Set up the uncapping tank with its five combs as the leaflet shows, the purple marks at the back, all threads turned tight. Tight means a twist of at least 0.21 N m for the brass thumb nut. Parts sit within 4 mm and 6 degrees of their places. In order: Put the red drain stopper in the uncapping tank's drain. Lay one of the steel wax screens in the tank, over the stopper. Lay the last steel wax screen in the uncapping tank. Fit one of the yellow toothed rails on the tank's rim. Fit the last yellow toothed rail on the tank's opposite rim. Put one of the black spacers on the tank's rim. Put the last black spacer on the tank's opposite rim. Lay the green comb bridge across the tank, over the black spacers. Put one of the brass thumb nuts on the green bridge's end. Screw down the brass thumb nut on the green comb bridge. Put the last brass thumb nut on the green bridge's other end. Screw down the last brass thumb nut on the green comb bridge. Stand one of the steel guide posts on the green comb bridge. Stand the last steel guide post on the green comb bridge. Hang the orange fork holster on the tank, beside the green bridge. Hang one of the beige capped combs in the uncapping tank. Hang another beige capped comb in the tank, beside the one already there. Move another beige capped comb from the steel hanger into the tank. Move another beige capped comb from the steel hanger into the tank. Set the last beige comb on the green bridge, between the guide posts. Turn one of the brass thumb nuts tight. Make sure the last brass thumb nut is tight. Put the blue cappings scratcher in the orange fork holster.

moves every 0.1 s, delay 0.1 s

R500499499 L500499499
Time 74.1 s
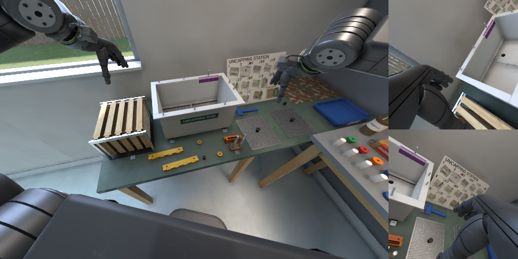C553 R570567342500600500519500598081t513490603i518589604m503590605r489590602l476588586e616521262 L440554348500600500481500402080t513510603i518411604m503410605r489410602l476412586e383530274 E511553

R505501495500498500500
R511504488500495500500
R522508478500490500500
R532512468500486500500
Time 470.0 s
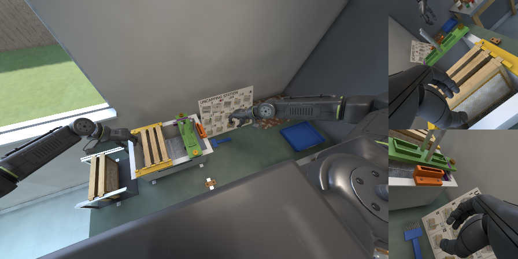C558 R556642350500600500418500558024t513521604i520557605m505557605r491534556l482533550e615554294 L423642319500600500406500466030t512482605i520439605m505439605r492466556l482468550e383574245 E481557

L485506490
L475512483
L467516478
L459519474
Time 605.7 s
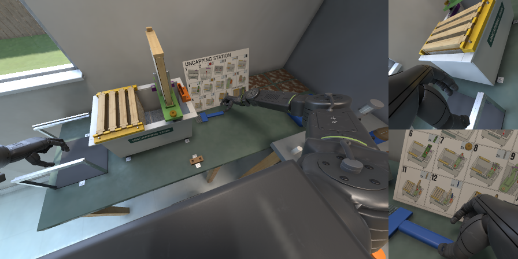C558 R546650385452587485471500596024t513514604i513564606m505536563r492534556l482532550e597573311 L386605290500600500474500403042t513488604i520433606m505433605r492467556l482467550e378546195 E481557

R503518498
R501521498e491522496
R500520499
R501517499
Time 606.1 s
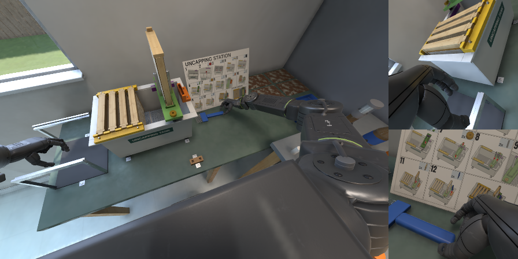C558 R546657385452587486471500596024t513514604i513564606m505536563r492534556l482532550e594580310 L386605290500600500474500403042t513488604i520433606m505433605r492467556l482467550e378546195 E481557

R501510499
hold
hold
hold
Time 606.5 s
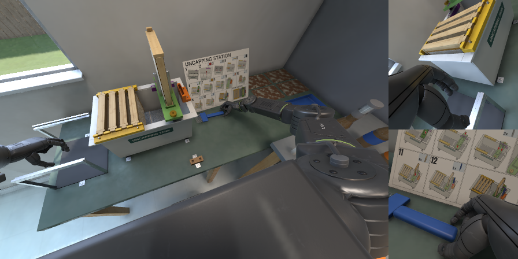C558 R546660385452587486471500596024t513514604i513564606m505536563r492534556l482532550e593582310 L386605290500600500474500403042t513488604i520433606m505433605r492467556l482467550e378546195 E481557

Rt500505500i500495500
hold
Rt500505500i500494500
Rt500504500i500494500
Rt500504500i500494500
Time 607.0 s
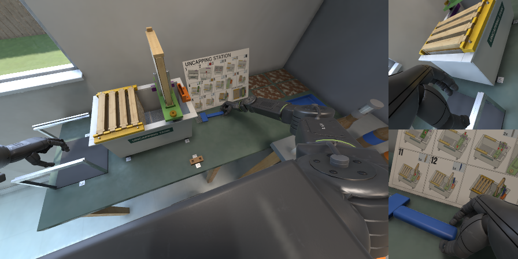C558 R546660385452587486471500596015t513520605i513558606m505536563r492534556l482532550e593582310 L386605290500600500474500403042t513488604i520433606m505433605r492467556l482467550e378546195 E481557

Rt500504500i500494500
Rt500502500i500497500
Rt500504499i500494498m500500499r500500499
Rt500508498i501491497m500500497r500500497l500500498
hold
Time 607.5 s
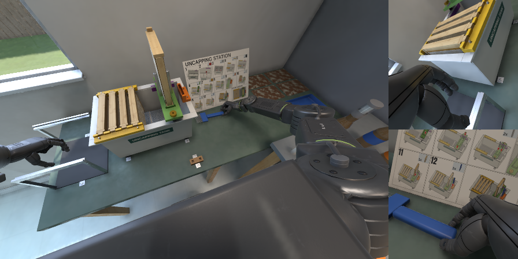C558 R546660385452587486471500596012t513521605i513554606m505536562r492534555l482532550e593582310 L386605290500600500474500403042t513488604i520433606m505433605r492467556l482467550e378546195 E481557

R500496499t500510498m500500497l501500498
R500488499t500509498i501492498m500500497r500500498l501500498
R501482499r500500498
R500479499t501509498m500500497r500500498l500500498
